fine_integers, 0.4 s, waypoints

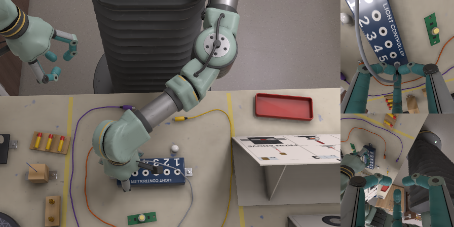R 397 -198 283, 0 34 -94, -99 16 6, 25, tips 0 -21 132, 18 10 132, -18 11 132. L 587 -74 57, 2 -1 -100, 98 18 1, 7, tips 0 11 132, 9 -7 132, -10 -6 133. Base. Camera 840 8 1055, -38 4 -92, 3 100 3
39661,-19789,28288,-18658,22067,3940,2543,0,-2125,13216,1773,997,13209,-1762,1060,13237,58710,-7369,5679,19962,24040,54,714,0,1118,13151,948,-674,13183,-1046,-566,13251,0,0,0

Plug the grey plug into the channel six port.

39655,-19789,28300,-18655,22062,3946,2572,0,-2090,13226,1696,995,13196,-1783,1081,13252,58602,-7378,4028,19980,24050,44,814,0,-579,11848,-1401,685,10884,1402,853,10563,6,-13,-3
